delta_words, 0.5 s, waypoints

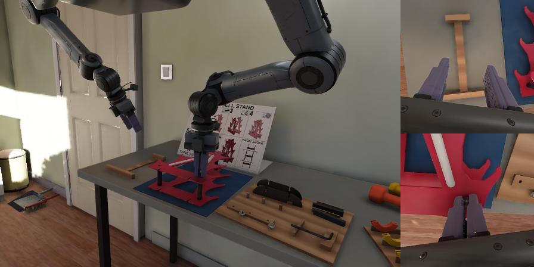R 13 299 739, 0 100 -1, 95 0 -32, 8. L -259 225 1003, 35 89 31, 67 0 -74, 53. Base. Camera 400, 1 24 97, 100 -4 0

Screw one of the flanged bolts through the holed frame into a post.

R down 2 cw 17 close 8 L right 0
